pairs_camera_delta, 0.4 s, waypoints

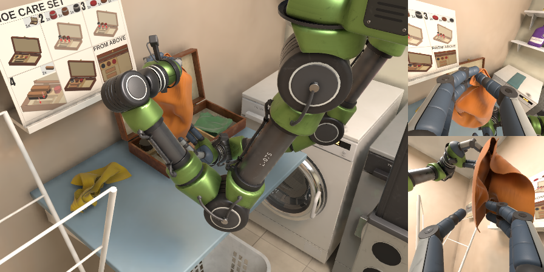R -66 -4 1126, -63 -46 -63, -19 -70 69, 35, tips 0 -27 146, 12 25 147, -12 25 146. L -104 -190 988, -8 -42 90, 99 -12 3, 0, tips 0 6 146, 12 -3 146, -12 -6 148. Base. Camera 1815, -1 -81 -59

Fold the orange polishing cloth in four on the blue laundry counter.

R: position x=+0 y=+0 z=+0 rotation rx=+0.2 ry=-0.1 rz=+0.0 grip=-9 thumb thumb_x=+0 thumb_y=+5 thumb_z=+0 index index_x=+0 index_y=-5 index_z=+0 middle middle_x=+0 middle_y=-4 middle_z=+0 | L: position x=+0 y=+0 z=+0 thumb thumb_x=+0 thumb_y=-28 thumb_z=-17 index index_x=+0 index_y=+20 index_z=-11 middle middle_x=+0 middle_y=+25 middle_z=-14 | base forward=+0 left=+0 turn_left=+0.0
